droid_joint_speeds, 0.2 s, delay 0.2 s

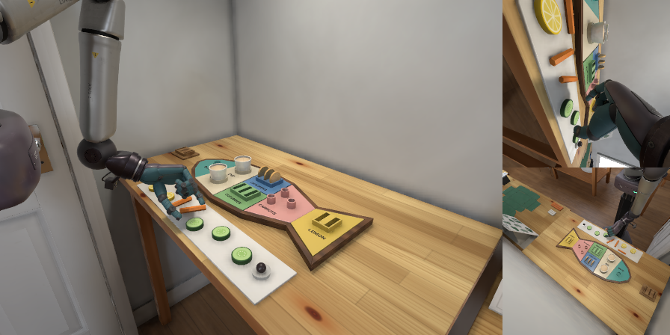R joints -30 70 7 123 59 -70 -52, 404 48 60, 19 -72 -67, 97 25 0, 40, tips 15 9 124, 15 84 125, 6 44 74, -10 40 66, -22 39 59. Torso joints 873. Base. Camera 165 -492 413, 57 71 -40, 77 -64 -2

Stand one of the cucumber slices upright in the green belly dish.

[0.00, 0.08, -0.02, -0.05, -0.04, 0.01, 0.00, 0.59, 0.000, 0.000, 0.000, 0.000, 0.000, 0.000, 0.000, 0.000, 0.000, 0.000, 0.000, 0.000, 0.000, 0.000, 0.000, 0.000, 0.000, 0.000, 0.00]
